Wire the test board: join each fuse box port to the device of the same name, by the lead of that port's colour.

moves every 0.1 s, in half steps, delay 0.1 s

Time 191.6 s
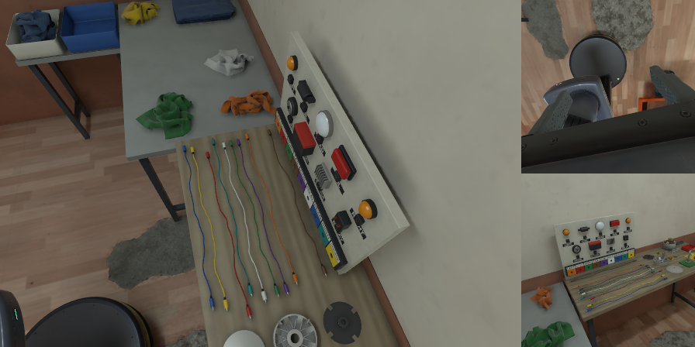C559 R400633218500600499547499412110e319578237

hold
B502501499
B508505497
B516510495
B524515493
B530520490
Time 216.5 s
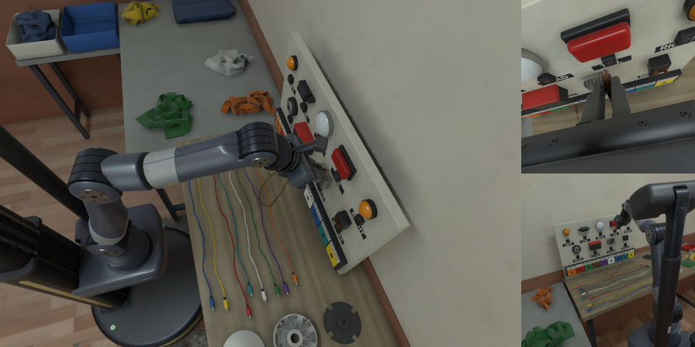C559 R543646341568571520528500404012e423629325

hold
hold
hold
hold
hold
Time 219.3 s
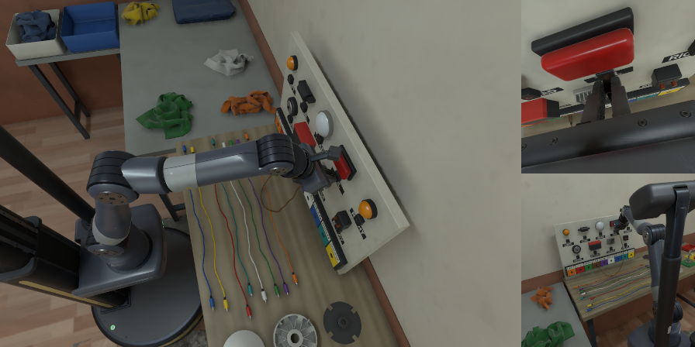C559 R552655342569570520528500404012e430631325

hold
R498498499500500500500
hold
hold
hold
R496498498500500500511
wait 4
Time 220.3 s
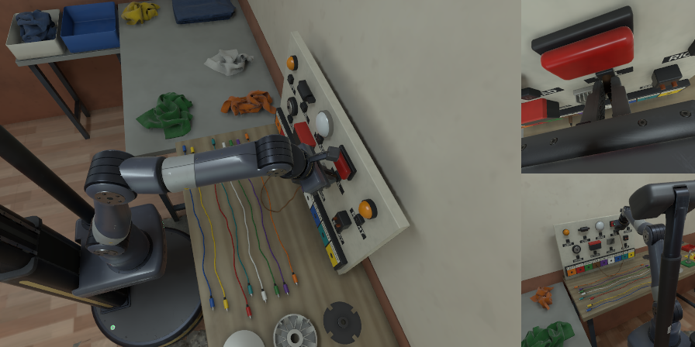C559 R552655342569569520528500404012e429631325

hold
hold
hold
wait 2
R478492490
R453484481501500503500
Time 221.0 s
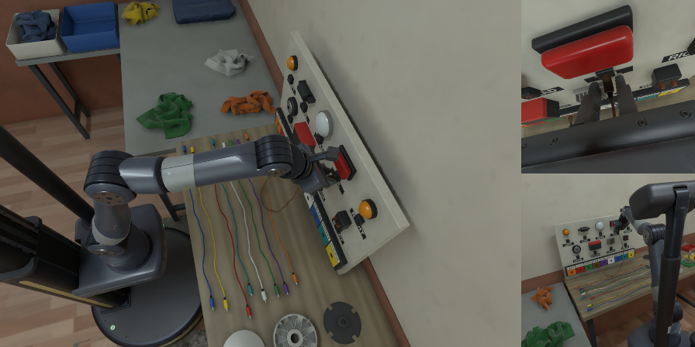C559 R552655342569569520528500404023e429631325

R423478474
R404482471
R395488468
R393496467
R390500468500492500500
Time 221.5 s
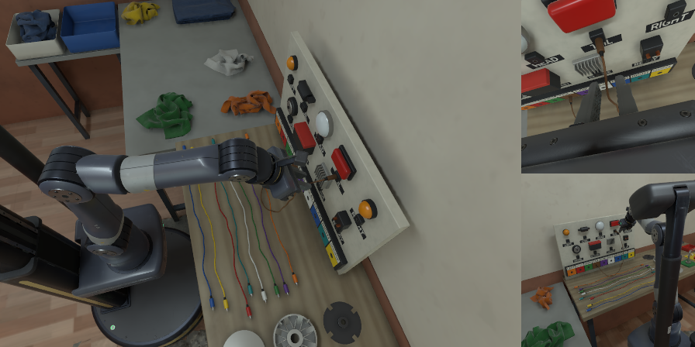C559 R532651335569570520528500404023e409625323

R391502470500484500500
R392508477499476502500
R394514490499468502500
R400526516499466502500
R409536546500464500500
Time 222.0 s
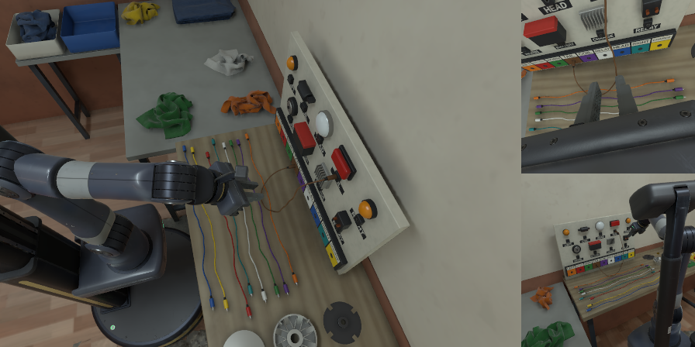C559 R502653329564570531544500410023e383625325

R429544573500464500500
R449548589499464502500
R464550596499464502500
R469550599499464502500
R471550600502466501500
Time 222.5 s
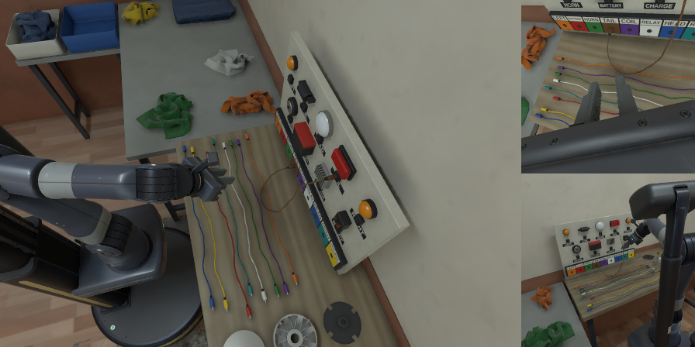C559 R485665349551570550571499429023e371627324

R471550598502466501500
R471550600500464500500
R472550601500464500500
R471550600502466501500
R471550600501466503500
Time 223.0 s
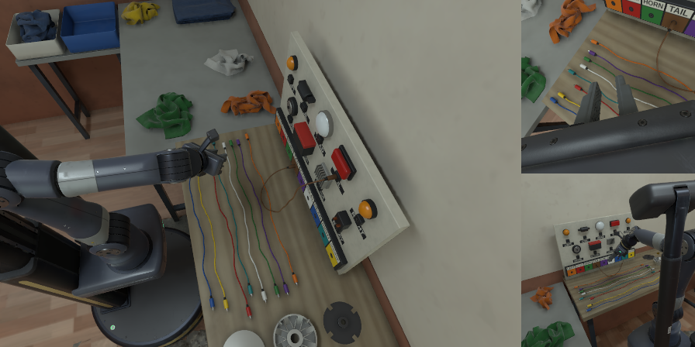C559 R477679376532570563590499456023e377625319

R471548598499466502500
R473548599500466500500
R475550600501466498500
R480552599500466500500
R496554596502466501500
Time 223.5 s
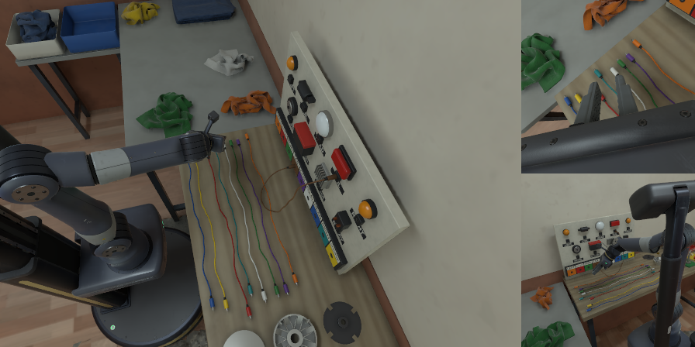C559 R469692403510571570599500486023e393624323

R513556589502466501500
R537558579500466500500
R559558567500468500500
R575554550502470501500
R581548535503474499500
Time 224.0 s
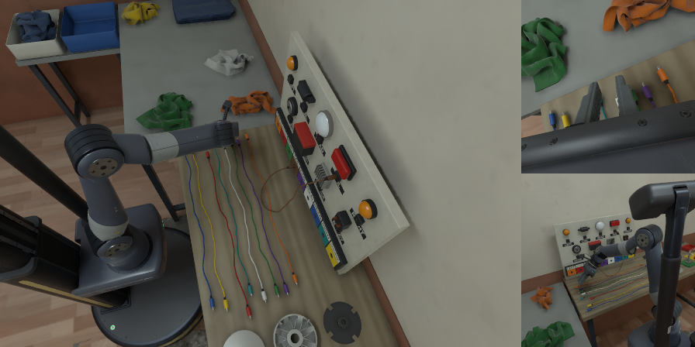C559 R475708425488571569598500517023e420630341

R570538522501486498500
R551526514
R528510506
R509502500
hold
